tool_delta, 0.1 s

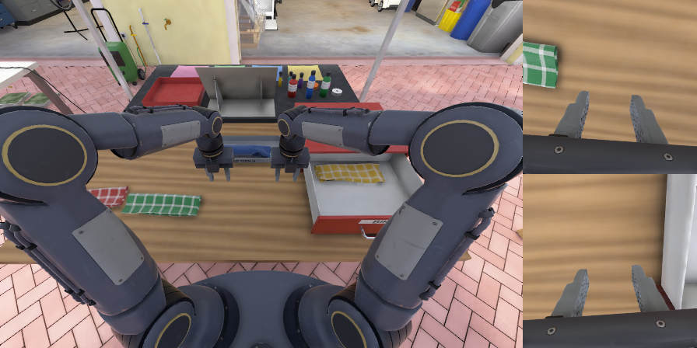R 84 517 395, 0 100 0, 100 0 1, 48. L -140 517 396, 1 100 0, 100 -1 1, 45. Base. Head 0 52. Camera 693, 0 78 62, 100 0 0

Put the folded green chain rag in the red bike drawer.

R500500500 L500500500 B500565501
